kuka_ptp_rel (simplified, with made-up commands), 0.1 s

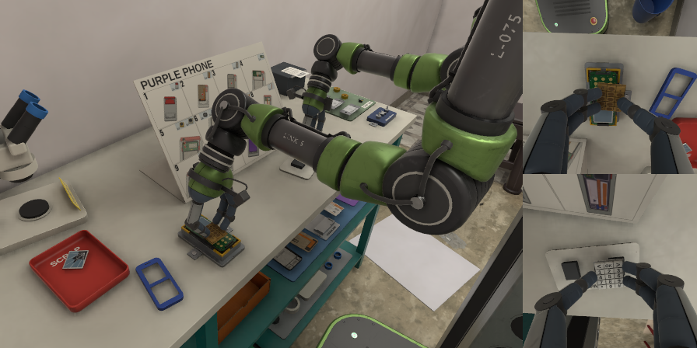R joints 10 0 86 39 -95 77, 449 -214 56, 0 0 -100, 7 -100 0, 34, tips 0 -26 146, 12 25 147, -12 25 147. L joints -10 -4 93 -40 -89 -89, 439 229 71, 0 0 -100, 17 99 0, 21, tips 0 19 144, 12 -19 146, -12 -19 146. Torso joints 795. Base. Camera 83 646 612, 41 -69 -60, -84 -55 5

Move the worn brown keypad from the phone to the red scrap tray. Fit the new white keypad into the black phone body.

R: PTP_REL {A1 -3.31, A2 -0.53, A3 1.25, A4 0.37, A5 2.10, A6 3.50}
R: GRIP(18.8)
R: SET_thumb({thumb_x 0.0, thumb_y 2.1, thumb_z -1.0})
R: SET_index({index_x 0.0, index_y -2.1, index_z -1.0})
R: SET_middle({middle_x 0.0, middle_y -1.1, middle_z -0.9})
L: PTP_REL {A1 3.09, A2 0.94, A3 -0.99, A4 0.39, A5 4.61, A6 -4.83}
L: GRIP(6.3)
